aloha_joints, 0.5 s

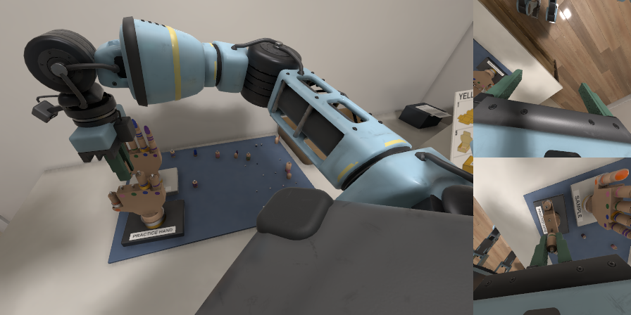R joints 132 32 -89 92 -79 98 12, 534 -155 211, -1 0 -100, 75 -66 0, 17. L joints 142 40 -62 119 130 -115 93, 323 173 366, 0 0 -100, 0 100 0, 110. Torso joints 376. Base. Head -52 40. Camera 177 -68 488, 47 -61 -64, -79 -61 0
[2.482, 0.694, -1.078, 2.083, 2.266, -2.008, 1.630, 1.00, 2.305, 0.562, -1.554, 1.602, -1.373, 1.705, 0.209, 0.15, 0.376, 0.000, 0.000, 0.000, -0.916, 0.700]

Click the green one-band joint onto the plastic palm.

[2.481, 0.695, -1.078, 2.082, 2.266, -2.008, 1.630, 1.00, 2.277, 0.569, -1.564, 1.619, -1.398, 1.677, 0.213, 0.00, 0.377, 0.000, 0.000, 0.000, -0.916, 0.700]
